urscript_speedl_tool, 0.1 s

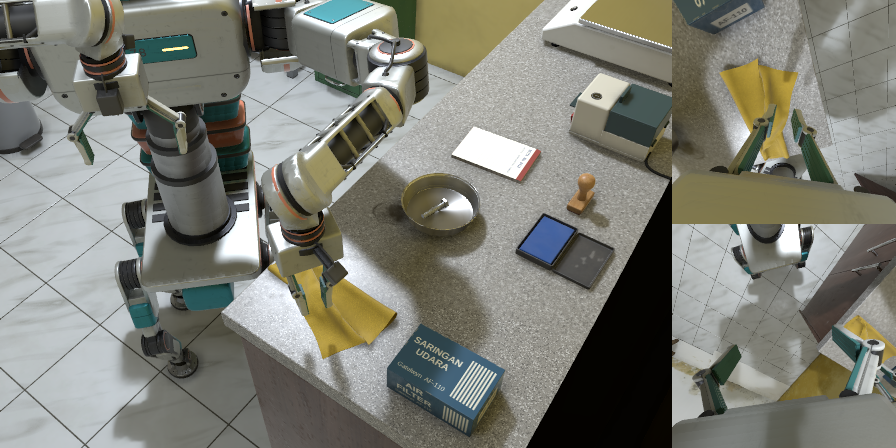R -373 768 861, 0 100 0, 99 0 13, 144. L -79 913 656, 2 100 2, -94 2 -35, 28. Camera 993, -4 74 67, 100 5 0

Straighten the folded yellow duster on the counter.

speedl(in_tool([0.000, 0.000, 0.000, 0.00, 0.00, 0.00]), a=5) # right
rq_move(0) # right
speedl(in_tool([0.071, 0.008, 0.101, -0.01, 0.06, 0.21]), a=5) # left
rq_move(205) # left
